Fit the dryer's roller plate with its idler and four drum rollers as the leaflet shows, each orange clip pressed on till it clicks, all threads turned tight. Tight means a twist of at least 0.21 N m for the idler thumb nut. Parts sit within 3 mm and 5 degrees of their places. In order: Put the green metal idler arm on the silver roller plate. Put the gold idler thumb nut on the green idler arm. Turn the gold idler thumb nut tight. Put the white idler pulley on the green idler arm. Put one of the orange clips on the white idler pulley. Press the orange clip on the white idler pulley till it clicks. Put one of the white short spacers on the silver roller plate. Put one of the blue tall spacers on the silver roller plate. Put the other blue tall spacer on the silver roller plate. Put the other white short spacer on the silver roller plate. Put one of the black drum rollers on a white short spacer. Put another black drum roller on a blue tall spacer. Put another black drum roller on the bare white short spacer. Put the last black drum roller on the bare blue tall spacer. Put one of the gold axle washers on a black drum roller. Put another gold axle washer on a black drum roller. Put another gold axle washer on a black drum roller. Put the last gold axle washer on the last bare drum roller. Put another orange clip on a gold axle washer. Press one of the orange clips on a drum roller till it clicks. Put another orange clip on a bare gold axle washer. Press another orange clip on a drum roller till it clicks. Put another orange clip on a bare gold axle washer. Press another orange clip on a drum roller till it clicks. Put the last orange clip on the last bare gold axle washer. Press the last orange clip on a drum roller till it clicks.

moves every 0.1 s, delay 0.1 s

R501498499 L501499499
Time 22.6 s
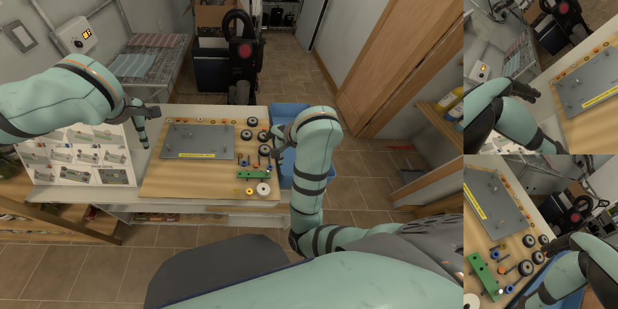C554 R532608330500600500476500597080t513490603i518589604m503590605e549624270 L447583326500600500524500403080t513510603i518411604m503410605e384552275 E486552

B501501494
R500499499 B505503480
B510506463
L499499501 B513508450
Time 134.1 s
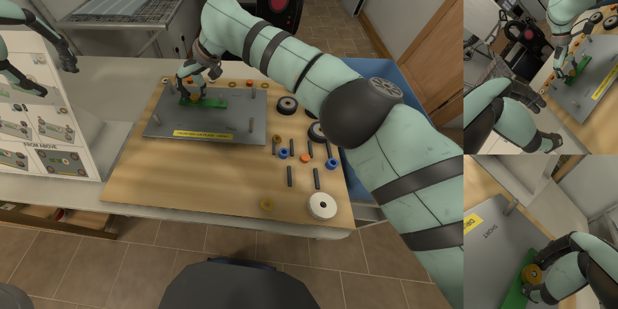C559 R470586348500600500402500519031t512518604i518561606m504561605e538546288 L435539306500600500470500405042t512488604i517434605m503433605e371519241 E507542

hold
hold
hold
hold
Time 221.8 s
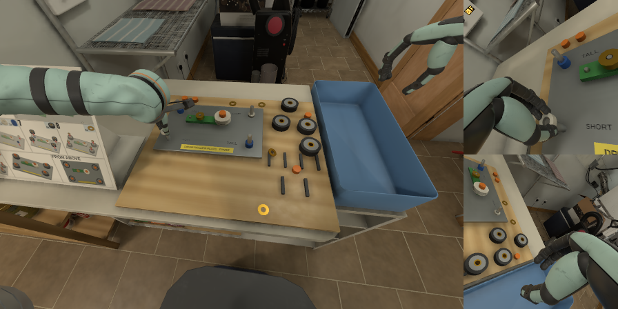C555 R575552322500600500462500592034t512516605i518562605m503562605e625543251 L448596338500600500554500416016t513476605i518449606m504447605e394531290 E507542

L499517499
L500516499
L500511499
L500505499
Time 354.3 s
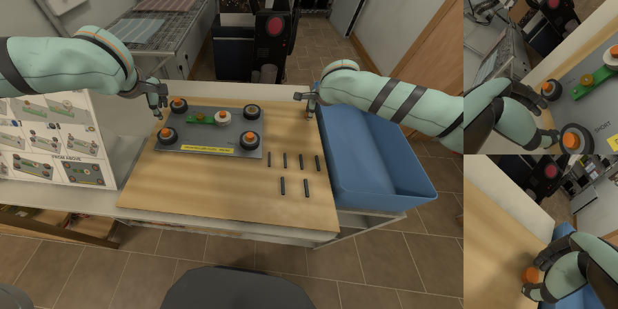C555 R562606361500600500530500595026t513519604i517558605m504559605e601554279 L451579339500600501505501400033t513483604i518438605m503438606e386525280 E507542

Rt500504500i500495500m500496500
Ri500495500m500496500
Rt500501500i500499500m500496500
Rt500499500m500496500
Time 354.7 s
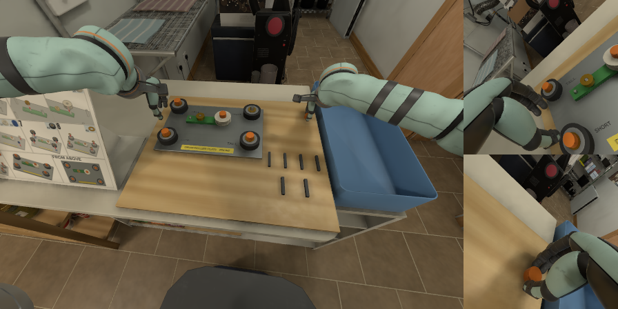C555 R562607361500600500530500595020t513522604i518554605m504555605e601555279 L451579339500600501505501400033t513483604i518438605m503438606e386525280 E507542

Ri500501500m500496501
Rm500496500
Rt500501500i500499500m499500500
R500499498t500506499i500496499m500500499
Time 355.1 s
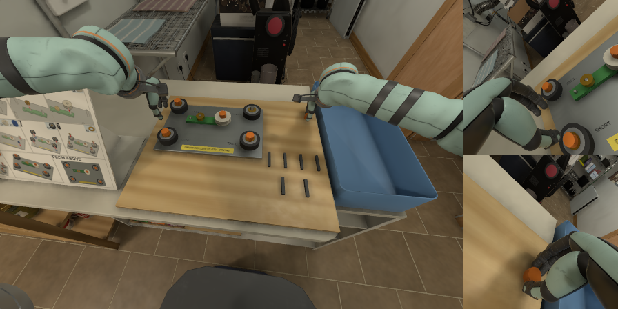C555 R562607361500600500530500595019t513521605i518554606m504551606e601555279 L451579339500600501505501400033t513483604i518438605m503438606e386525280 E507542

Rt500507499
Ri500496499m500498499
hold
Rt501506499i500495499m500497499
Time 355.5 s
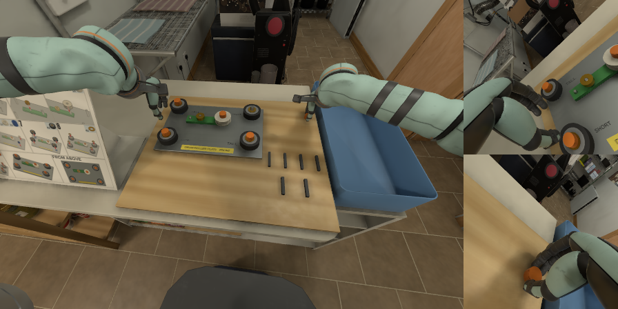C555 R562607361500600500530500595016t512523604i518552605m504551605e601555279 L451579339500600501505501400033t513483604i518438605m503438606e386525280 E507542

R499497499t501507498i500494498
R495493499
R489488499t501508498m500497499
R478483499e486491510
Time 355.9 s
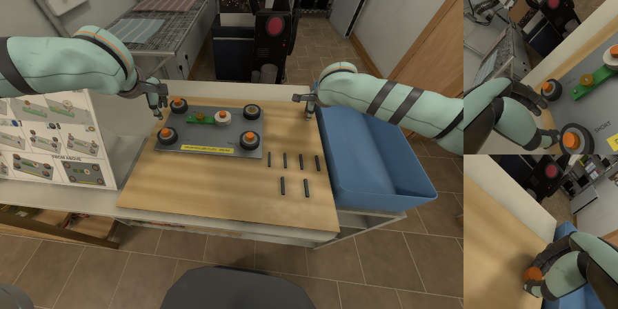C555 R561606361500600500530500595015t513523604i518551605m503550605e601554279 L451579339500600500505501400033t513483604i518438605m503438606e386525280 E507542

R466480499e479489514
R458479499
R452479499
R450480499
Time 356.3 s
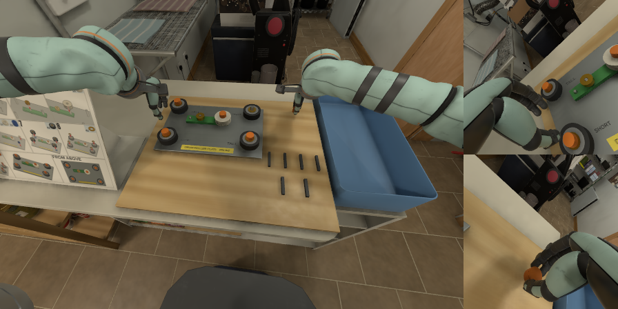C555 R547599361500600500530500595015t513523604i518551605m503550605e593550284 L451579339500600500505501400033t513483604i518438605m503438606e386525280 E507542

R450482499t501509498
R451485498500500500500
R454488498t501510498i499494498
R465492499t501510498i499493498m500496499
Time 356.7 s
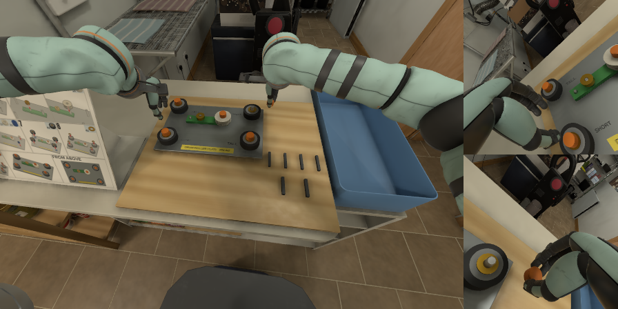C555 R525592361500600500530500595015t513524604i518551605m503550605e577546291 L451579339500600500505501400033t513483604i518438605m503438606e386525280 E507542

R478495499t501511497
R490497498t501509498
R498498498t500507498i499495499m501497499
hold
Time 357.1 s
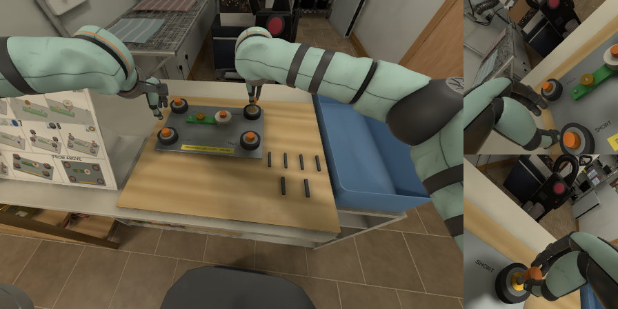C555 R514590361500600500530500595014t513524604i518551605m503550605e567545293 L451579339500600500505500400033t513483604i518438605m503438606e387525280 E507542

hold
hold
hold
hold
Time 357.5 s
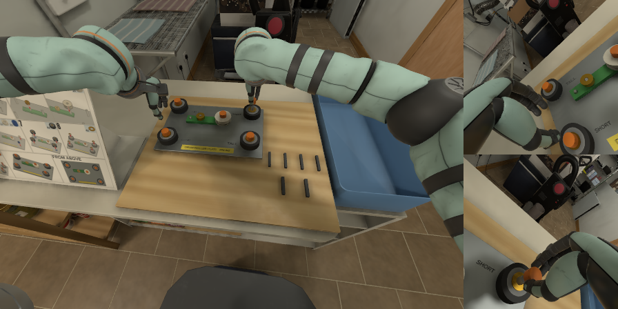C555 R514590361500600500530500595015t513523604i517552606m504550605e567545293 L451579339500600501505501400033t513483604i518438605m503438606e387525280 E507542

R502498499
Rt501509498i500494498
hold
hold
R501506499t500510498
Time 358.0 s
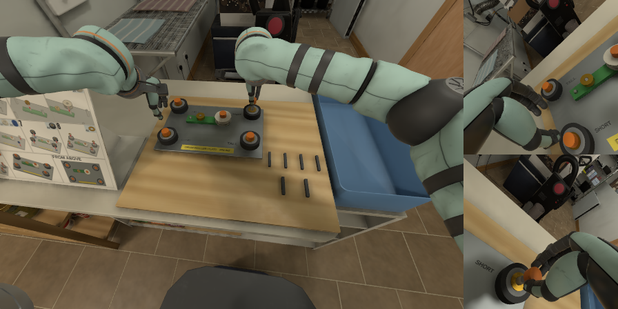C555 R514590362500600500530500595015t513523604i518551605m504550605e567545293 L451579339500600501505501400033t513483604i518438605m503438606e386525280 E507542

R501512500
R501509500
R501505499
R501503498
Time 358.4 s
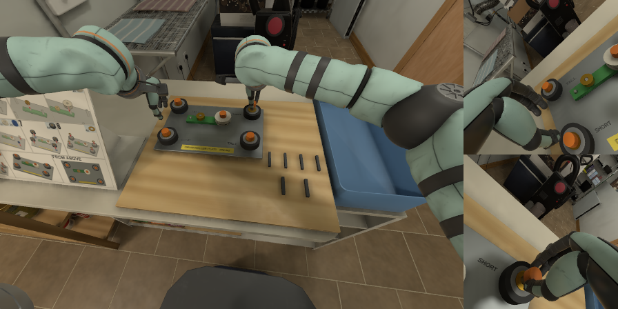C555 R514594362500600500530500595015t512523605i518551605m504550605e567547293 L451579339500600500505500400033t513483604i518438605m503438606e387525280 E507542

R501502498
R501501498
Rt501511497i499493498m500496498
hold
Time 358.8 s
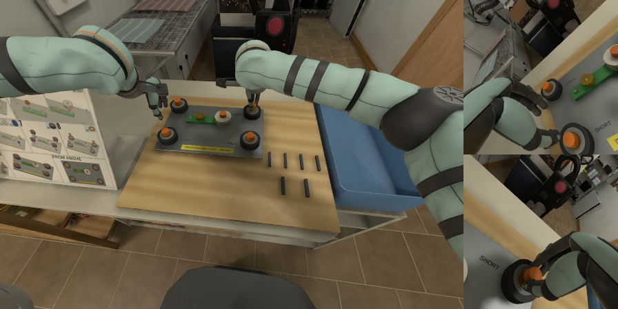C555 R514595362500600500530500595015t512524605i518551605m504550605e567548293 L451579339500600501505501400033t513483604i518438605m503438606e386525280 E507542

hold
R501500499t501505499i500496499m500498499
R501501499t500499500i501500500m501500500
R501501499i500501500m500501500
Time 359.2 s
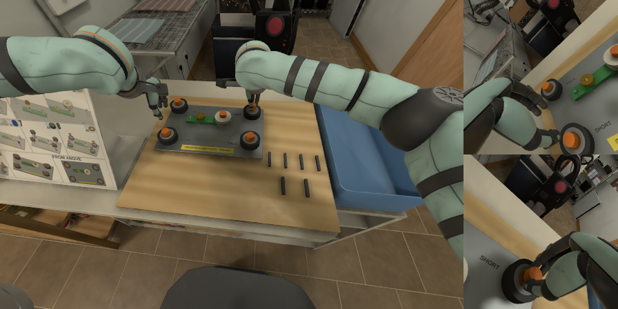C555 R514596362500600500530500595015t512524604i517552606m503550605e567549293 L451579339500600501505501400033t513483604i518438605m503438606e387525280 E507542

R501500498t500499500i500502500m500502500
R501499497t500498500i500502500m500503500
R501497497t500497500i500503500m500503500
R500492498t500495500i500507499m500508500
